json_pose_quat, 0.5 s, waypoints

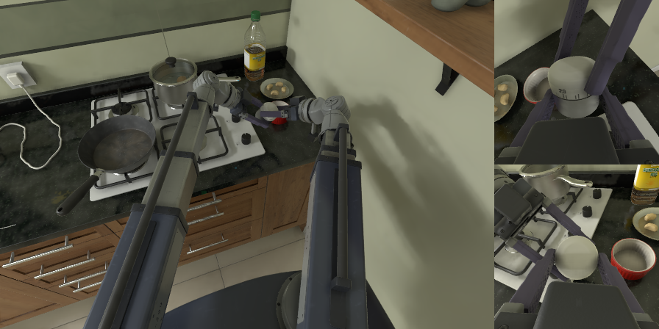R 614 -315 130, 75 41 -52, 34 -91 -23, 61. L 632 -299 98, -8 -75 -66, -91 32 -25, 61. Camera 30 -26 707, 56 -20 -80, -33 -94 0
{"right": {"position": [0.614, -0.315, 0.130], "rotation": [0.184, -0.866, -0.097, -0.454], "gripper": 0.061}, "left": {"position": [0.632, -0.299, 0.098], "rotation": [0.257, 0.485, -0.771, 0.324], "gripper": 0.061}}

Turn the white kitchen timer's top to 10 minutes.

{"right": {"position": [0.614, -0.316, 0.130], "rotation": [0.183, -0.870, -0.063, -0.454], "gripper": 0.051}, "left": {"position": [0.631, -0.300, 0.096], "rotation": [0.255, 0.484, -0.772, 0.325], "gripper": 0.051}}
